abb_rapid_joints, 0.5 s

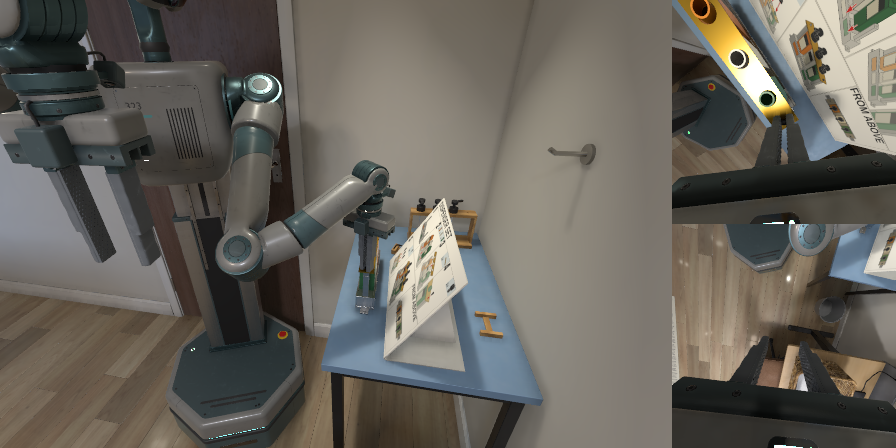R joints 110 5 -96 76 -70 90 -90, 622 66 1218, 0 1 -100, 33 94 1, 52. L joints 49 -14 81 134 -58 -114 -157, 316 476 911, -1 0 -100, 74 68 0, 9. Torso joints 806. Base. Camera 992 262 1431, -86 16 -48, 19 98 -1
T_ROB_R: MoveAbsJ [109.9,4.9,-96.1,76.3,-69.8,90.3,-90.4], vmax, fine, tool0;
T_ROB_R: g_MoveTo 52.0;
T_ROB_L: MoveAbsJ [49.1,-13.6,81.2,134.0,-57.9,-114.2,-157.4], vmax, fine, tool0;
T_ROB_L: g_MoveTo 8.9;
Set_torso [805.6];
Set_base [0.0,0.0,0.0];

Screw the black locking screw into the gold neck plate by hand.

T_ROB_L: MoveAbsJ [47.4,-13.4,79.8,134.0,-56.9,-115.8,-164.4], vmax, fine, tool0;
T_ROB_L: g_MoveTo 0.0;
Set_base [0.1,-0.3,0.0];
